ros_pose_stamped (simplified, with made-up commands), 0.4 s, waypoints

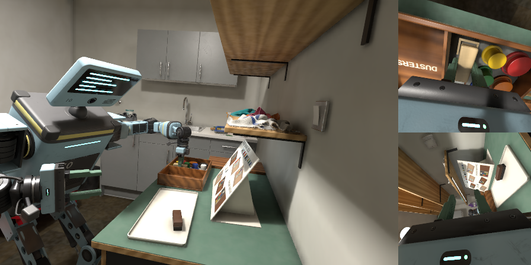R 506 -230 1012, 60 80 1, 1 0 -100, 44. L 390 502 849, -1 0 -100, -22 98 0, 31. Base. Camera 959 -644 1259, -37 92 -15, 92 39 9
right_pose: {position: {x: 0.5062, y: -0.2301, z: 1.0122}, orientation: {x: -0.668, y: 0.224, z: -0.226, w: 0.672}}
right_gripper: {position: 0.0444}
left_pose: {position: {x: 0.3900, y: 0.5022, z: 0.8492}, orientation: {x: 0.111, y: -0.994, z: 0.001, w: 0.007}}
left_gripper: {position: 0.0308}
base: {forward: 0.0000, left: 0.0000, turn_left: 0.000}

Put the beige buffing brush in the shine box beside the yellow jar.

right_pose: {position: {x: 0.5061, y: -0.2302, z: 1.0122}, orientation: {x: -0.668, y: 0.224, z: -0.226, w: 0.672}}
left_pose: {position: {x: 0.3900, y: 0.5019, z: 0.8425}, orientation: {x: 0.111, y: -0.994, z: 0.000, w: 0.005}}
left_gripper: {position: 0.0000}
